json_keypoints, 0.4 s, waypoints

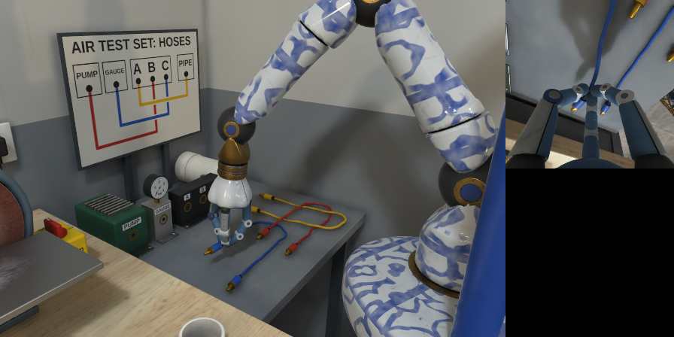R 406 273 57, 4 8 -100, -94 -34 -6, 1, tips 0 -11 147, 7 6 145, -2 6 147. Base. Camera -265 607 506, 80 -48 -36, -51 -86 1
{"arm": {"points": [401.7, 263.2, 176.3, 416.5, 276.5, 57.5, 396.5, 269.3, 56.1], "thumb": [0.0, -10.6, 147.0], "index": [7.2, 6.0, 145.1], "middle": [-2.4, 5.6, 146.6]}, "base": [0.0, 0.0, 0.000]}

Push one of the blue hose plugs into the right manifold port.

{"arm": {"points": [377.0, 161.4, 188.8, 424.1, 170.0, 75.8, 373.3, 176.1, 67.0], "thumb": [0.0, 18.6, 127.1], "index": [-21.7, -12.7, 119.2], "middle": [27.6, -16.1, 115.7]}, "base": [-0.2, 0.0, 0.000]}
